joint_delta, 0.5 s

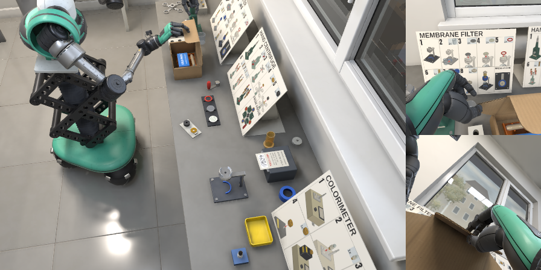R joints 50 28 -73 101 -69 -70 101, 600 -25 967, 97 -1 -23, 23 0 97, 0, tips 15 40 124, 25 53 126, 5 54 126, -10 43 56, -22 42 51. L joints 52 29 -24 93 43 -71 49, 653 142 962, 12 -56 -82, -98 -20 -1, 11, tips 15 -29 124, 15 -65 126, 6 -44 74, -10 -40 66, -21 -39 60. Torso joints 220. Base. Camera 462 -1426 1933, 9 61 -78, 99 -16 -1

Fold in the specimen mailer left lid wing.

R499465463376362459630500t502515494i497491497m501489495r500500500l501499500 L501499499496500501498500t500500500i500500500m500500499r500500500l501500500 B500500500
